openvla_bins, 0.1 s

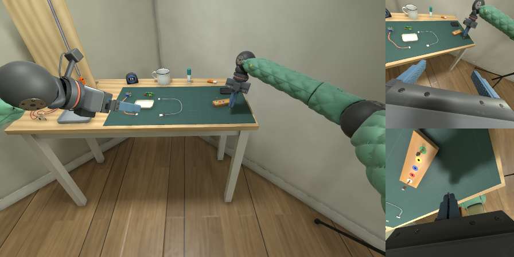R 193 -121 938, -23 89 40, 91 34 -23, 2. L -201 -71 526, 48 3 88, 84 29 -46, 110. Camera 577, 0 -76 -65

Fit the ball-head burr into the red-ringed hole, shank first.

125 122 129 147 125 121 0 128 128 128 128 128 128 255
